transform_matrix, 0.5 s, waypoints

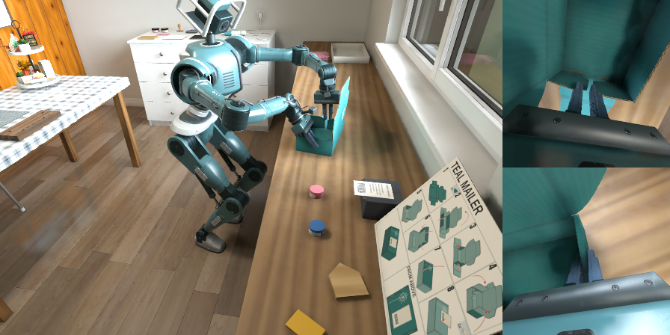R 532 -120 47, 63 -3 -78, -4 -100 1, 9. L 539 106 69, 12 0 -99, -99 6 -12, 14. Base. Camera 722 -1252 694, -33 76 -56, 93 37 -4
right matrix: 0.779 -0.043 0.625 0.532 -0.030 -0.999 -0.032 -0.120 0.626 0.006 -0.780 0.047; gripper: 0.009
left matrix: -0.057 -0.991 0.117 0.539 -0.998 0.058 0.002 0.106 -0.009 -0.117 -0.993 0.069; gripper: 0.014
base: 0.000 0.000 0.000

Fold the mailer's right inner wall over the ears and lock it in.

right matrix: 0.765 -0.053 0.642 0.534 -0.026 -0.998 -0.050 -0.122 0.643 0.021 -0.765 0.045; gripper: 0.008
left matrix: -0.058 -0.993 0.101 0.539 -0.998 0.059 0.001 0.106 -0.007 -0.100 -0.995 0.056; gripper: 0.016
